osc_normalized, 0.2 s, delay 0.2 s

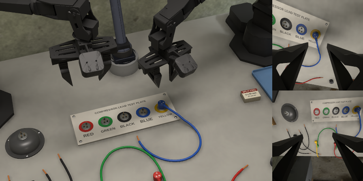R 288 -159 239, -2 -5 -100, -2 100 -5, 66. L 228 64 111, 0 1 -100, -28 96 1, 42. Camera 1110 -243 970, -70 18 -69, 29 96 -5

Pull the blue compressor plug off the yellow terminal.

[-0.001, -0.001, 0.002, 0.000, 0.000, 0.000, -1.00, 0.000, -0.002, -0.070, -0.002, -0.001, 0.013, -0.28]
